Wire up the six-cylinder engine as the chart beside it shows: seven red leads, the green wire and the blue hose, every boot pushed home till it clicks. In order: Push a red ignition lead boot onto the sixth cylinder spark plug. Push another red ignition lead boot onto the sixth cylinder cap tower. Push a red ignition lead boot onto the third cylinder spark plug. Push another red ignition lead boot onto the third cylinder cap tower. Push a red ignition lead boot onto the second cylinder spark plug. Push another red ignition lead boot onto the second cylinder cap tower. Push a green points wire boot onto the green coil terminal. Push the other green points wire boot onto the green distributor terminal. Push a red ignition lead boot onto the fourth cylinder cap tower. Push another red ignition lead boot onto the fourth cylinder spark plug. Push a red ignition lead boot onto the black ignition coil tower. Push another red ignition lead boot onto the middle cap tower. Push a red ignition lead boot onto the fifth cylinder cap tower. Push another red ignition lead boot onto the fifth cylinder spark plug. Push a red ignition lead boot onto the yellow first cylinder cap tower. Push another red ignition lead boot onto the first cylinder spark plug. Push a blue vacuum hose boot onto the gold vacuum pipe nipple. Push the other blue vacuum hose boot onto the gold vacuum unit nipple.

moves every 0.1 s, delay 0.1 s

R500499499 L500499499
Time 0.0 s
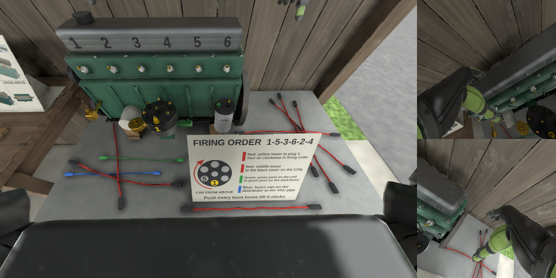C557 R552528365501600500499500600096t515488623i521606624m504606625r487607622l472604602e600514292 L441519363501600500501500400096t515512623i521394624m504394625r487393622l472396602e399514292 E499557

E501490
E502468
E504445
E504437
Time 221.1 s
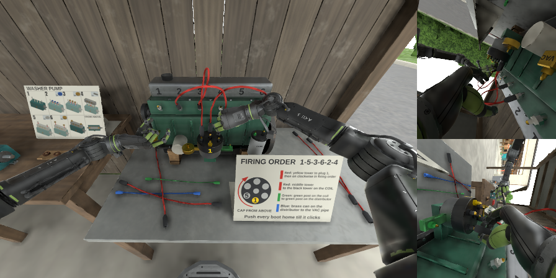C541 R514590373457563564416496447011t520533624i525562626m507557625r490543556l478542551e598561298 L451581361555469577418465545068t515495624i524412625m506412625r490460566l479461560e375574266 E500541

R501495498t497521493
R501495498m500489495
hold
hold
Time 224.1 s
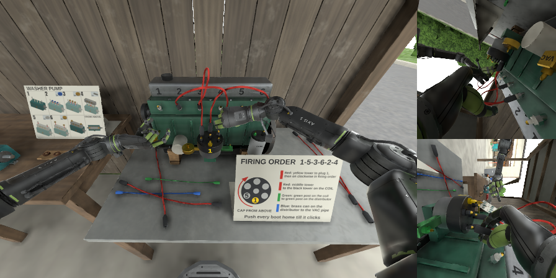C541 R514588374455561566412485454012t518532625i524561626m506557626r490543556l478542551e600564296 L451581361555469577418465545068t515495624i524412625m506412625r490460566l479461560e375574266 E500541

R503502498
R501503498
R501503499
R501503499
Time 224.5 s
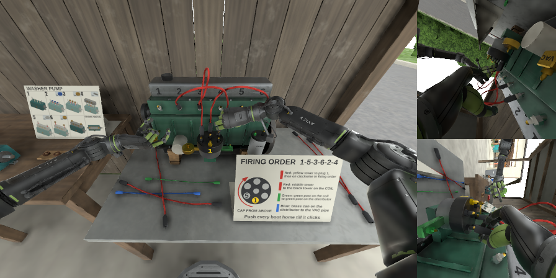C541 R515590374456563564413486454012t518532625i524561626m506557626r490543556l478542551e600563296 L451581361555469577418465545068t515495624i524412625m506412625r490460566l479461560e375574266 E500541

R501504499
R501503498
R501503499
R501503499
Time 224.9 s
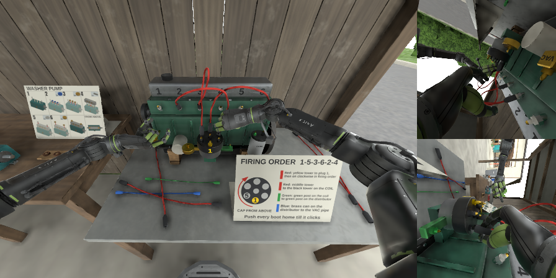C541 R515592373456563564413486454012t518532625i524562626m506557626r490543556l478542551e600564296 L451581361555469577418465545068t515495624i524412625m506412625r490460566l479461560e375574266 E500541

R501504499
R501505499t499526490i498485494m499487493
R501499499t500529487i497483493m499485492
R501498499t500530487
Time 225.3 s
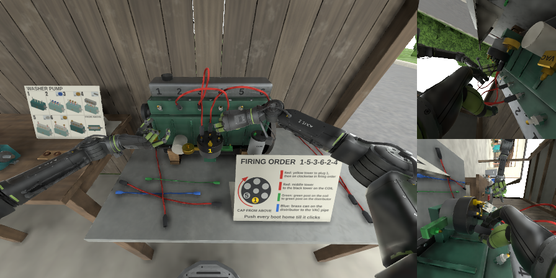C541 R515592374456562564413486454011t518533625i524561626m505556626r490543556l478542551e600565297 L451581362555469577418465545068t515495624i524412625m506412625r490460566l479461560e375574267 E500541

hold
Rt500529488
hold
hold
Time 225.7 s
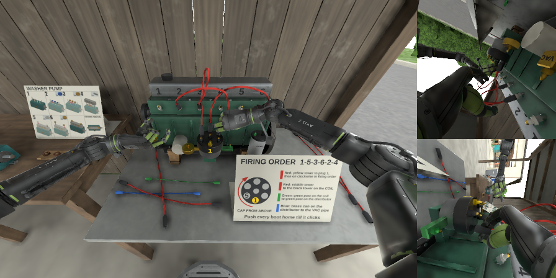C541 R515592373456563564413486454011t518533625i524562626m505556626r490543556l478542551e600565296 L451581361555469577418465545068t515495624i524412625m506412625r490460566l479461560e375574266 E500541

R500499499499502501500t499525490i498485495m500487494
R499500499498503503500t500527489i498484494m500486493
R498503499t500528489
R498506498499501501500t500530488i496483494m500485492
